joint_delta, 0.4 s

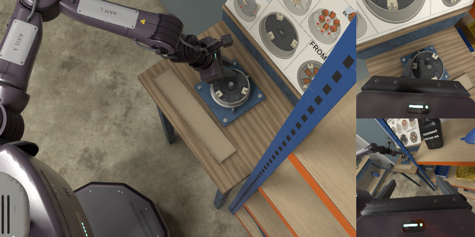R joints 83 128 -69 121 -50 56 -88, 349 -391 316, 52 69 -51, 54 -72 -43, 110. L joints 95 51 -109 96 -41 -12 -69, 636 197 91, 55 -21 -81, -35 -94 0, 19. Torso joints 726. Base. Camera 332 -192 1291, 9 26 -96, 89 -46 -4

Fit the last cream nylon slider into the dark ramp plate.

R500500498500501499499500 L573519527630358448685540 T501
